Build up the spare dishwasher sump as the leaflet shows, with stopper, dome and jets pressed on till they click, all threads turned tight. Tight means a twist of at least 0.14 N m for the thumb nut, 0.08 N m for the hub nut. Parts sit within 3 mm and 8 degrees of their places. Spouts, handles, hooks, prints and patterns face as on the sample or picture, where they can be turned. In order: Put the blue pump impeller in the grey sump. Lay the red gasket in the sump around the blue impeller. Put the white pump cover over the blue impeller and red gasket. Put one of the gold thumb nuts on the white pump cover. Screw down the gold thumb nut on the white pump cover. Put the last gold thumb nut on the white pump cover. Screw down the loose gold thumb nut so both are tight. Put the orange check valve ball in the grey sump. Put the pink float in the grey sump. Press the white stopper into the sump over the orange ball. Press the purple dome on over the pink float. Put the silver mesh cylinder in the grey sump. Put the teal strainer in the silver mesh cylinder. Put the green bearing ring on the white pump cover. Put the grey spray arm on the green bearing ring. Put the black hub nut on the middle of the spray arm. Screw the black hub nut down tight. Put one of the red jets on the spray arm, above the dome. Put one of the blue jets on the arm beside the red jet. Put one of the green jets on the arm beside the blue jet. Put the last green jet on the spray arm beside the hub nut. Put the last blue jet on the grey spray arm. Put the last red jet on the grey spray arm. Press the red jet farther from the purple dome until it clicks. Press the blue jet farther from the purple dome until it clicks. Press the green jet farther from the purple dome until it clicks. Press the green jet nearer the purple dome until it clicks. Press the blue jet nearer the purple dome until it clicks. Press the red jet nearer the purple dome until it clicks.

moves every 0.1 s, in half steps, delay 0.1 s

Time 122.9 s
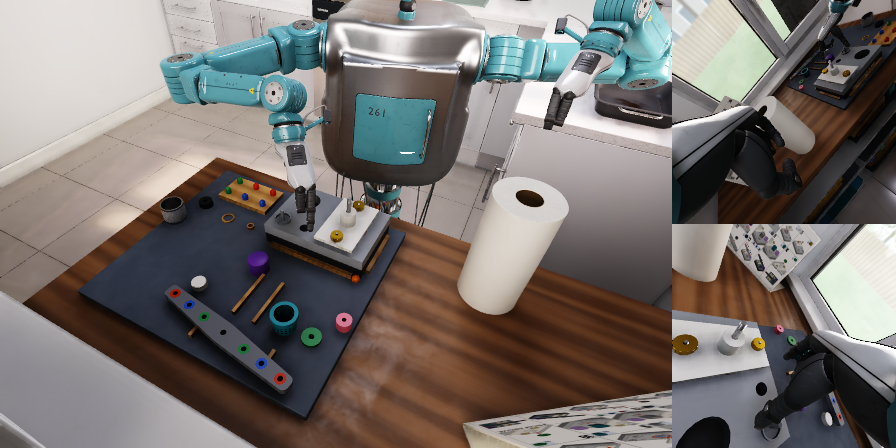C544 R487633396499600500523500403066t515491624i517602625m506542577e419594458 L606595415500600500562499579013t517473606i518434608m507457574e675583466

Rm500502497
hold
R502490500500498500500t500509501i500495501
R504474498500496500500t500515502i500489502
R509472493500486500500t500515501i500488501
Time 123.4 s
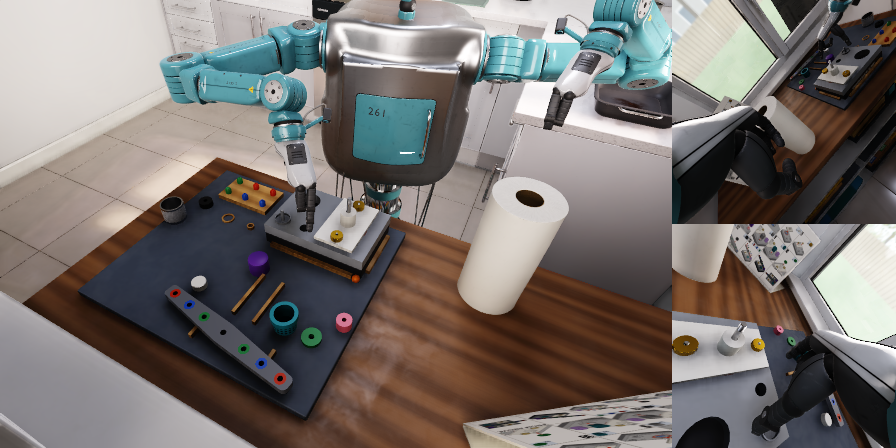C544 R487631396499600500524500403060t515496624i515600625m506544574e420593458 L606595415500600500562499579013t517473606i518434608m507457574e675583466

R517484485500474500500t500512500i500487500
R522498478500466500500t500510500i500489500
R524508478500462500500t500512500i500488500
R524512478500462500500t500512500i500488500
R524510478500462498500t500510500i500488500e513502483
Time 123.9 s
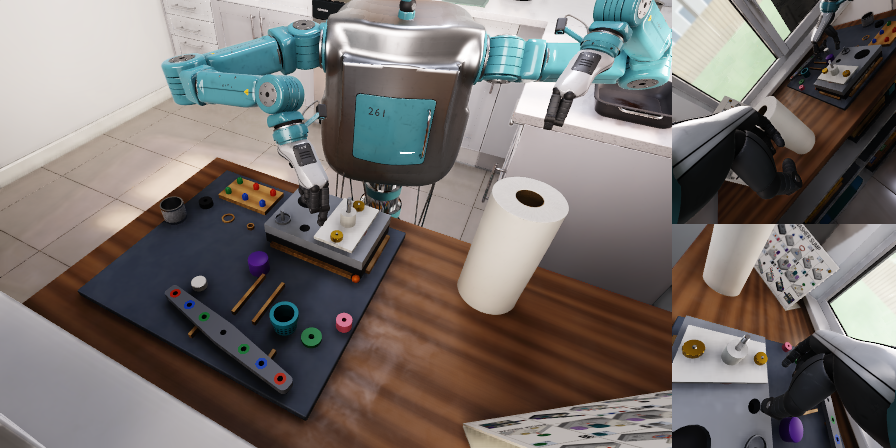C544 R493630391499600500552500414031t515515625i515580625m506544574e422593454 L606595415500600500562499579013t517473606i518434608m507457574e675583466

R526510478500462498500t500509500i500489500
R526510476498462500500t500507500i500495500
R526512476498462500500t500503500i500495500
R524510478500460500500i500498500
R524510478500460500500t500504499i500493499m500500499
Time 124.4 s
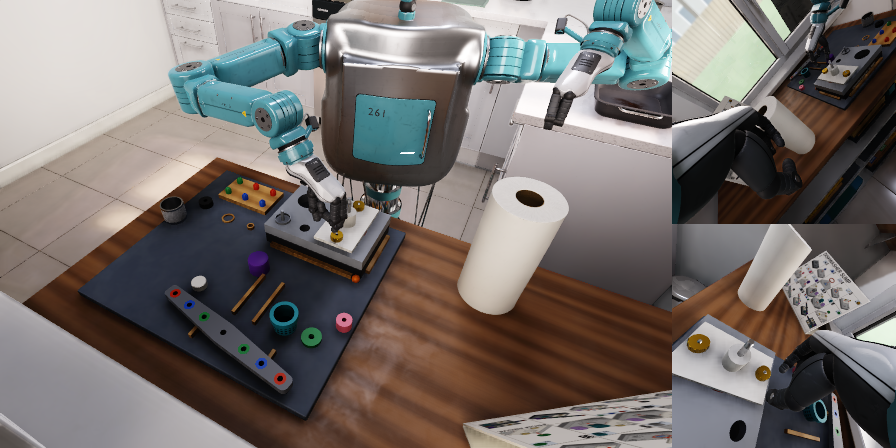C544 R499633385500600500576500435018t515524625i516570626m506544574e427595449 L606595415500600500562499579013t517473606i518434608m507457574e675583466

R524510478500462500500t500503499i500498499m501500500
R524512478500462500500t500501500i499500500m500500501
R526512478500462500500m500500501
R526512478500462500500
R526510476500460500500
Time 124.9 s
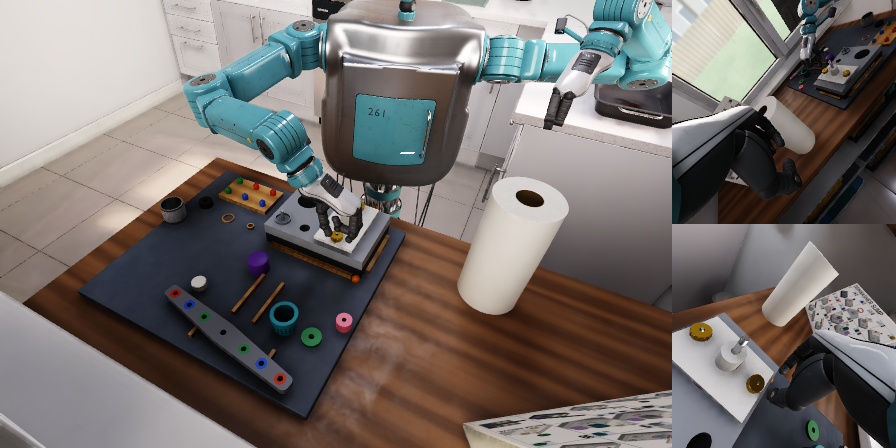C544 R505636379500600500594500465015t515526624i515568625m506544574e436598441 L606595415500600500562499579013t517473606i518434608m507457574e675583466

R524510476498460500500
R524510478498462500500
R524512478500462500500
R524516478500464500500
R521522482498470502500
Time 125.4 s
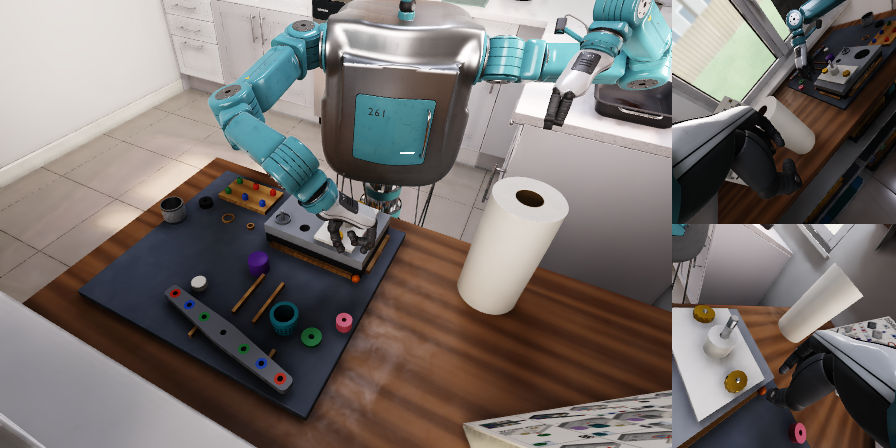C544 R513639372501600500600499503015t515526624i515568625m506544574e455599430 L606595415500600500562499579013t517473606i518434608m507457574e675583466

R513530489498480502500
R505526494500488500500
R502514496
hold
hold
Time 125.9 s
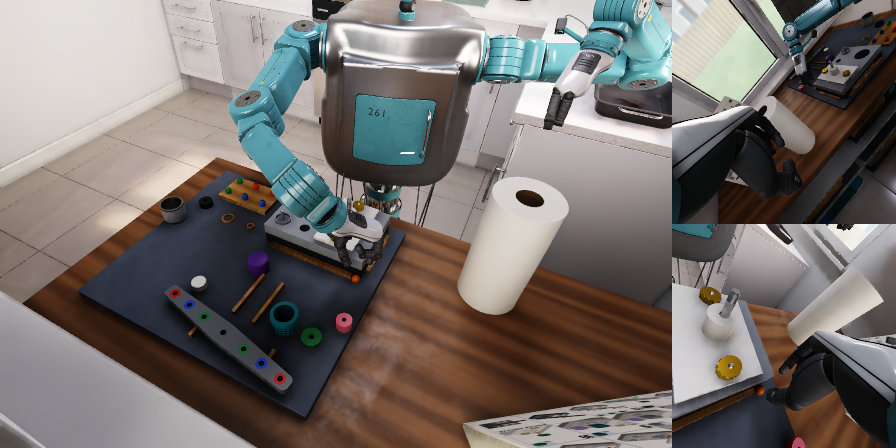C544 R515644371501600500599499514015t515526624i515568625m506544574e462600428 L606595415500600500562499579013t517473606i518434608m507457574e675583466

hold
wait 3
R500506500500506500500
R498514500500512502500
R498522500500516502500e481506508
R498528500500516500500
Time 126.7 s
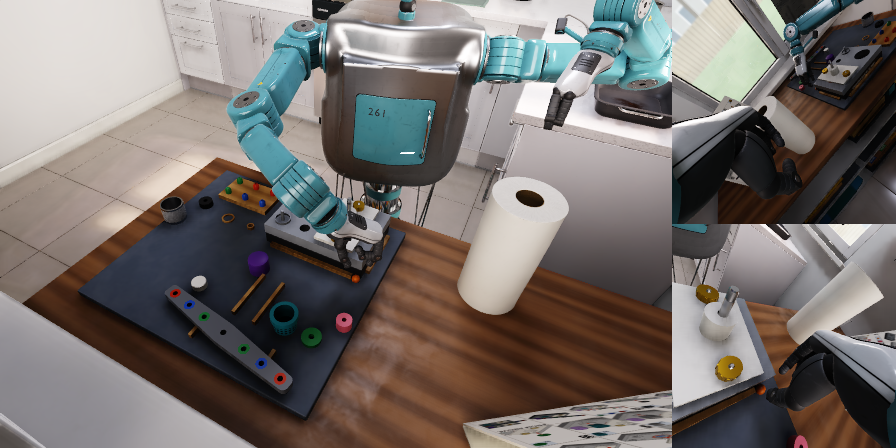C544 R514645371500600500600500509015t515526624i515568625m506544574e461601428 L606595415500600501562499579013t517473606i518434608m507457574e675583466

R500538500
R498546500
R500540500
R500528500
R500516500
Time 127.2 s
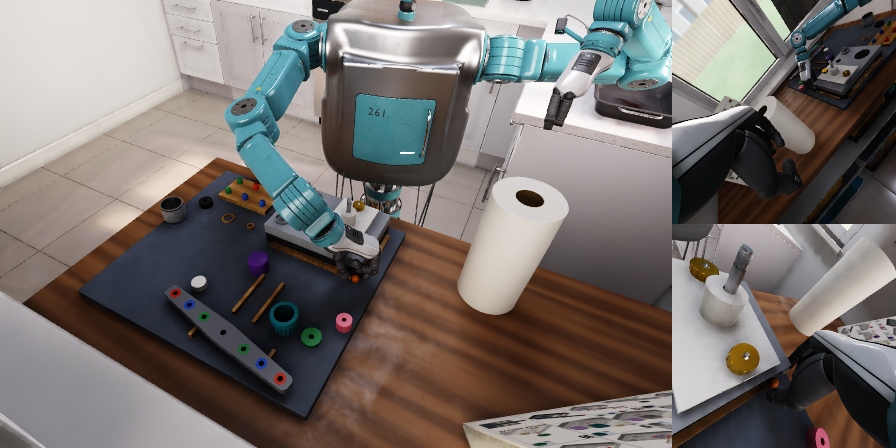C544 R514656371500600500600500502015t515526624i515568625m506544574e459606430 L606595415500600501562499579013t517473606i518434608m507457574e675583466

hold
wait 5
Rt500506500i500495500
hold
Rt500506500i500494500
Rt500505500i501494500
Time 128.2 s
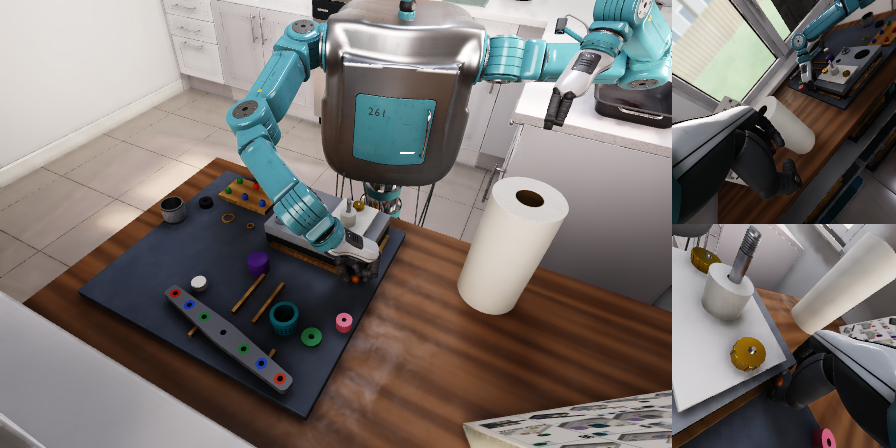C544 R514657371500600500600500502010t515530625i515566626m506544574e459607430 L606595415500600500562499579013t517473606i518434608m507457574e675583466

Rt500505500i501494500
Rt500505500i501493500
Rt501503499i501495499
Rt501506498i501492497m500500498
Rt501508497i501490496m500500497
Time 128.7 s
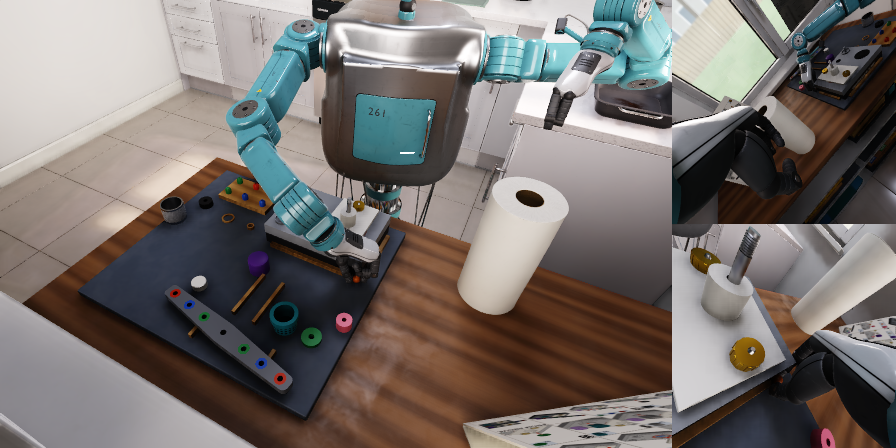C544 R514657371500600500600500502004t515533625i516561626m506544574e459607430 L606595415500600500562499579013t517473606i518434608m507457574e675583466

Rt501509497i501491497m500500497
Rt501510497i501491497m500500497
Rm500500497
hold
Rm500500497
hold
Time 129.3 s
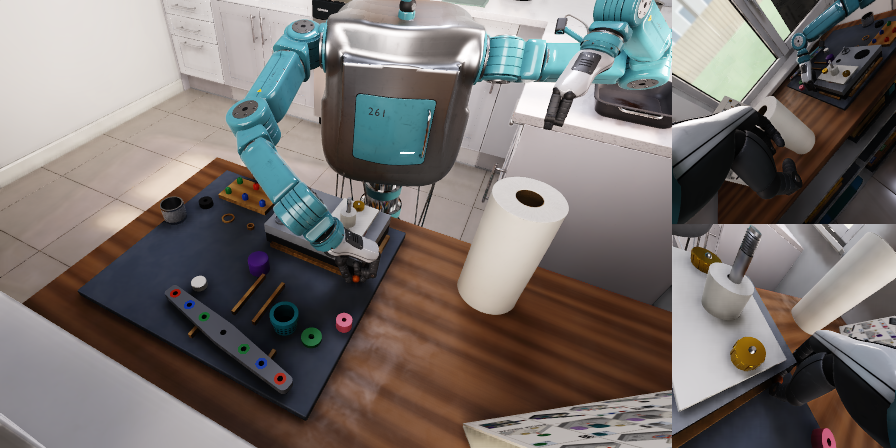C544 R514657371500600500600500502004t515533624i515560625m506544568e459607430 L606595415500600500562499579013t517473606i518434608m507457574e675583466

Rm500500497
hold
R500498500m500500497
R498484496
R498466494500502500500
R498442496500504500500i501491498m500501498
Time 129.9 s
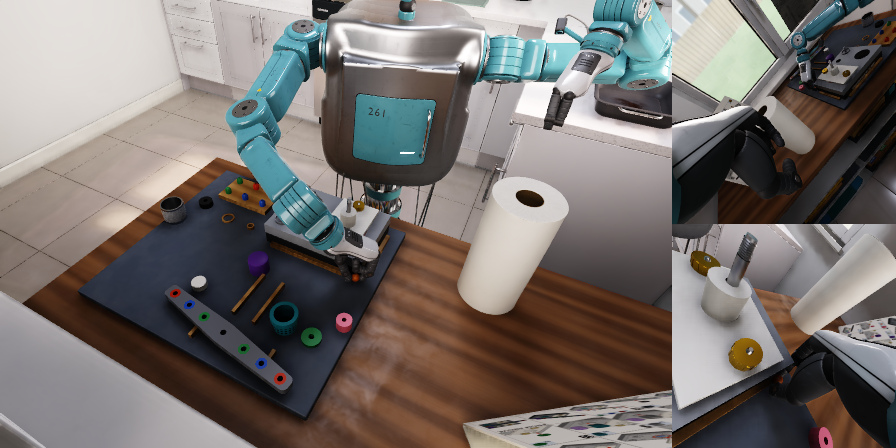C544 R514653370500600500600500502004t515533624i515560625m506544564e459605430 L606595415500600501562499579013t517473606i518434608m507457574e675583466

R494428502500508500500
R487428511500518500500e457464510
R480440520500528500500
R474456524500534500500
R474470524500536500500
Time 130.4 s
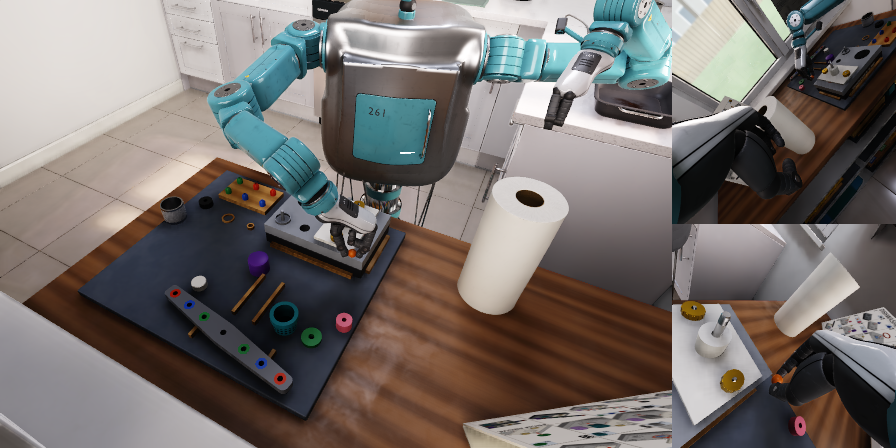C544 R510638373500600500599500486004t515533624i515560626m506545563e451598432 L606595415500600500562500579013t517473606i518434608m507457574e675583466

R476482524500538500500
R476488524500536500500
R474492524502536498500
R474494524502536498500
R476496524500536500500
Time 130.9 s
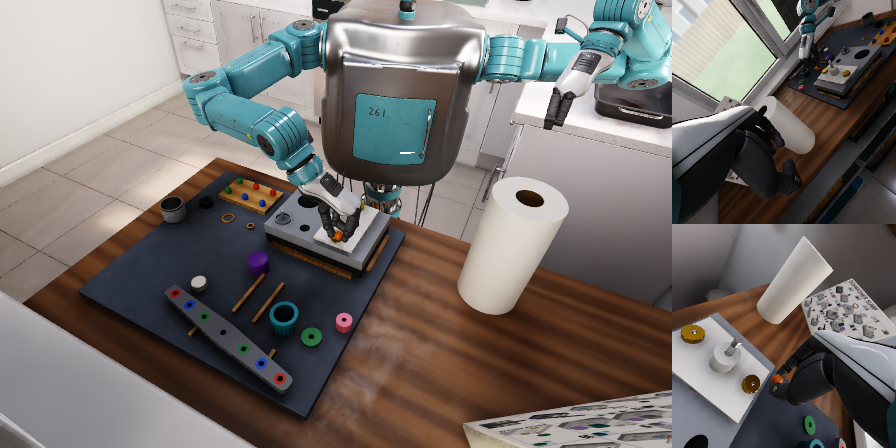C544 R504634379500600500589500454004t515533624i515560626m506545563e436596440 L606595415500600501562499579013t517473606i518434608m507457574e675583466

R476496524500536500500
R476496524500536500500e464484531
R474496524500536500500
R474496524500536500500
R476496524500536500500
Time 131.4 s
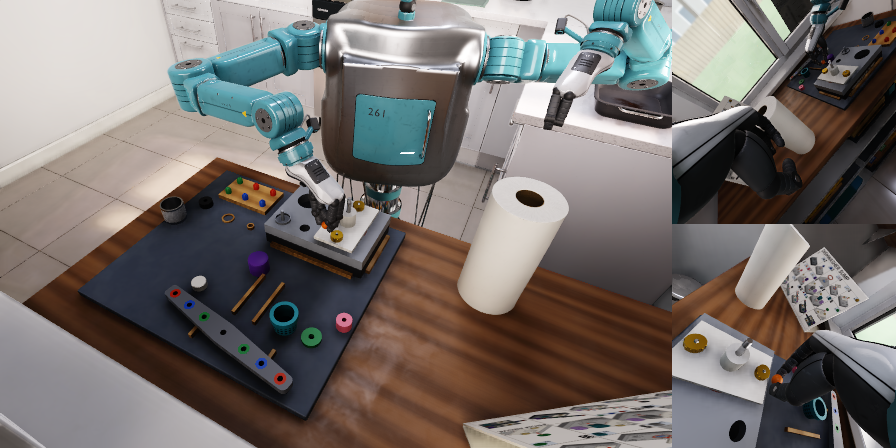C544 R497633386499600499567500426004t515533624i515560626m506545563e425593450 L606595415500600501562499579013t517473606i518434608m507457574e675583466

R476498524502536500500
R476498524502536500500
R474502524500538500500
R474508524500538500500
R476520524500534500500
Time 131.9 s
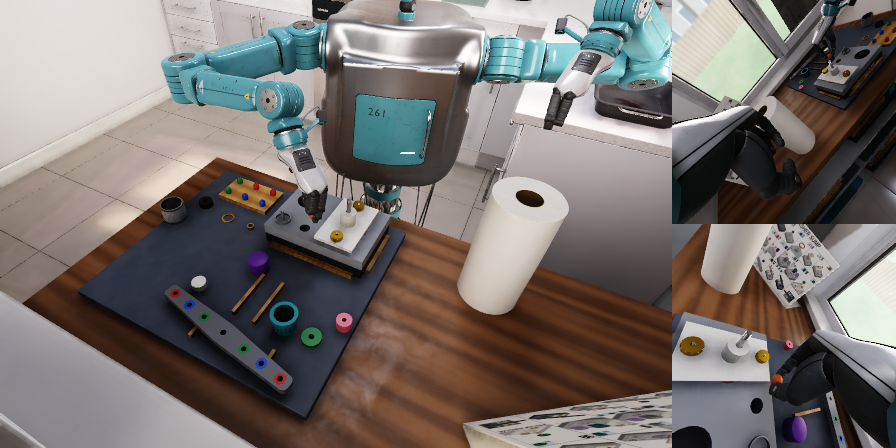C544 R490633393500600500538500408004t515533624i515560626m506545563e420593457 L606595415500600501562499579013t517473606i518434608m507457574e675583466

R480532520500530500500
R485538513500520500500
R493536507502510500500
R498524502
hold
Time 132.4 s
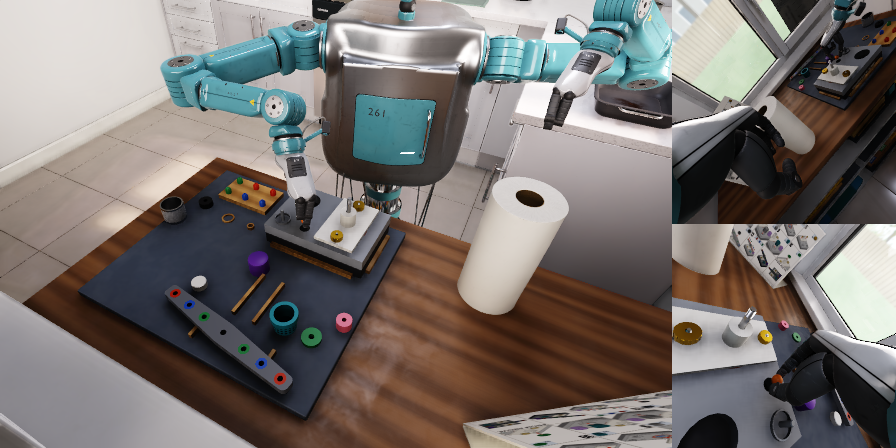C544 R487641396500600500523500403004t515533624i515560626m506545563e419596459 L606595415500600501562499579013t517473606i518434608m507457574e675583466

R500500500498500500500
hold
R500500500
hold
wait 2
R500508498502500500500
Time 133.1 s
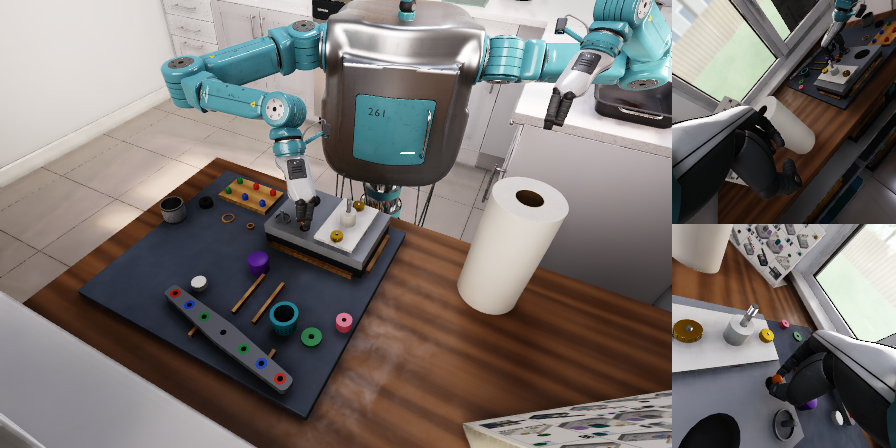C544 R487641396500600500523500403004t515533624i515560626m506545563e419596459 L606595415500600500562499579013t517473606i518434608m507457574e675583466

R498516498
R498514498
hold
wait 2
Rt501505499i501495499
Rt500501500i500501500
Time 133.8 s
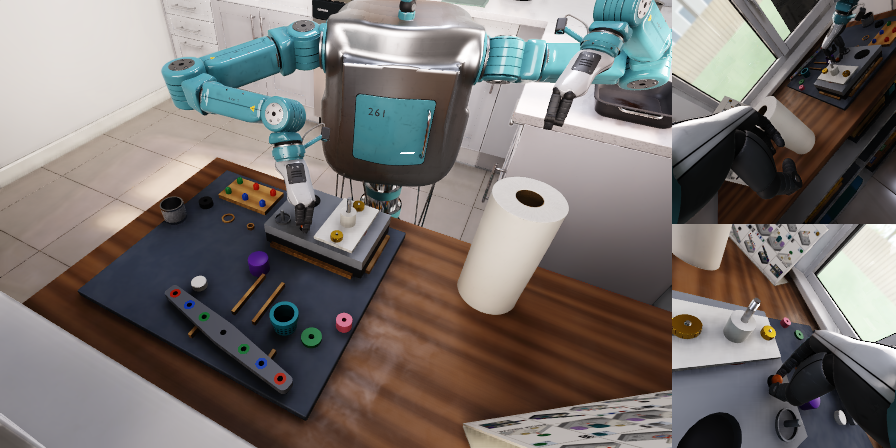C544 R486643396500600500523500403004t515533624i515560626m506545563e419597460 L606595415500600500562499579013t517473606i518434608m507457574e675583466

Rt500499500
Rt500499500i500502500
Rt500498500i499502500
Rt500498500i499503500
Rt500494499i499508499m500499504
